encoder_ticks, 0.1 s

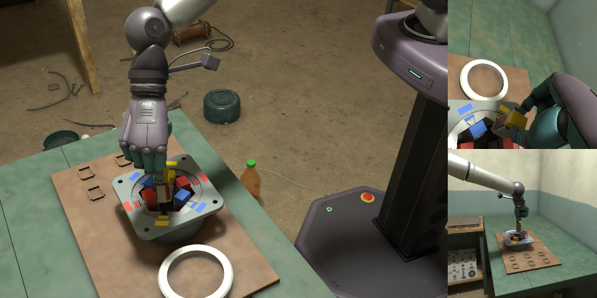R joints 18 68 47 56 -11 49 -64, 709 136 163, 0 0 -100, 37 93 0, 7, tips 15 31 124, 15 60 126, 7 45 63, -10 42 56, -22 42 51. Torso joints 720. Camera 815 729 736, -26 -70 -66, -94 35 0
2248,2825,2577,2683,1927,2609,1317,7,15,31,124,15,60,126,7,45,63,-10,42,56,-22,42,51,720

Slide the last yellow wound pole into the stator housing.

2248,2826,2578,2683,1927,2609,1316,0,17,47,118,18,44,119,7,45,63,-11,42,57,-21,42,51,720
